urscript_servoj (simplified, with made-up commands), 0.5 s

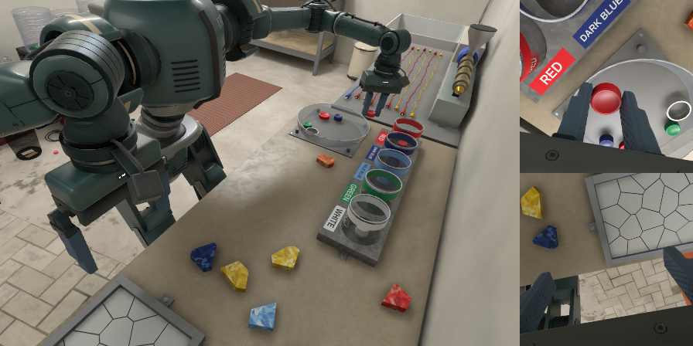R joints 108 88 -84 126 -75 109 -141, 305 -373 256, 0 0 -100, 1 -100 0, 110. L joints 82 74 -81 99 89 -92 -33, 433 413 136, -1 -1 -100, -84 -54 1, 29. Torso joints 394. Base. Camera 571 -520 585, -37 68 -64, 85 53 7
right: servoj([1.8887, 1.5420, -1.4612, 2.1905, -1.3047, 1.9102, -2.4562])
right: rq_move(0)
left: servoj([1.4272, 1.2922, -1.4122, 1.7253, 1.5447, -1.5992, -0.5682])
left: rq_move(187)
set_torso([0.394])
set_base([0.000, 0.000, 0.0000])

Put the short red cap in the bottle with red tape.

right: servoj([1.8920, 1.5395, -1.4579, 2.1879, -1.3005, 1.9154, -2.4545])
left: servoj([1.5122, 1.0230, -1.4488, 1.1171, 1.5226, -1.6223, -0.7938])
left: rq_move(195)
set_torso([0.392])
set_base([0.000, 0.000, -0.0001])
